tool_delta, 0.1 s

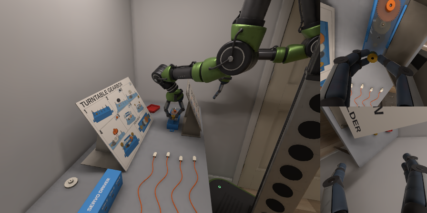R 311 261 921, -63 71 31, -63 -71 32, 126, tips 0 -75 146, 12 74 147, -12 74 147. L 77 360 719, 0 100 0, 100 0 1, 16, tips 0 16 145, 12 -17 146, -12 -16 146. Base. Camera 443, 0 39 92, 100 -1 0

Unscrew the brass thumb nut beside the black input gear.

R500500500t500500500 L501500499500500442485t500493497i500507498m500507498 B500500500
